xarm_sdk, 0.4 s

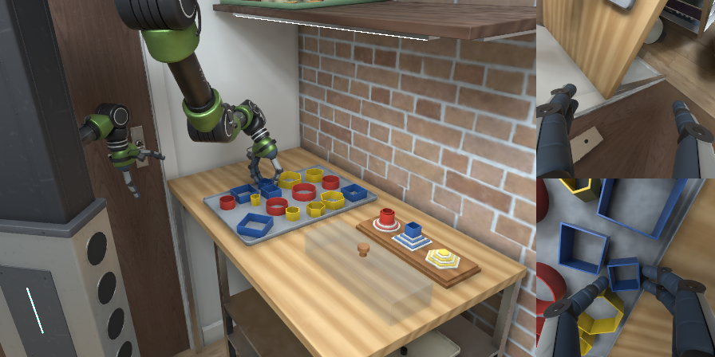R 604 -280 35, 0 0 -100, 36 93 0, 46, tips 0 -32 145, 12 31 147, -12 31 147. L 458 79 99, 53 -27 -80, -76 26 -60, 126, tips 0 75 145, 12 -74 147, -12 -74 147. Base. Camera -713 -603 682, 88 21 -43, 21 -98 -4
right.set_servo_cartesian([604.3, -279.9, 35.3, -180.0, -0.2, 159.1])
right.set_gripper_position(309)
right.move_thumb(0.0, -32.1, 145.0)
right.move_index(11.5, 30.9, 147.0)
right.move_middle(-11.5, 30.8, 146.7)
left.set_servo_cartesian([457.6, 78.9, 99.4, -143.3, -3.8, -112.1])
left.set_gripper_position(850)
left.move_thumb(0.0, 75.2, 145.4)
left.move_index(11.5, -74.1, 146.5)
left.move_middle(-11.5, -74.1, 146.5)
base.move(0.0, 0.0, 0.0)

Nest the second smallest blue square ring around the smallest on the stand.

right.set_servo_cartesian([604.2, -280.0, 34.3, -180.0, -0.1, 159.1])
right.set_gripper_position(261)
right.move_thumb(0.0, -28.6, 146.0)
right.move_index(11.5, 25.4, 147.0)
right.move_middle(-11.5, 26.3, 146.7)
left.set_servo_cartesian([457.6, 79.1, 99.4, -143.3, -3.8, -112.1])
base.move(-0.1, -0.3, 0.0)
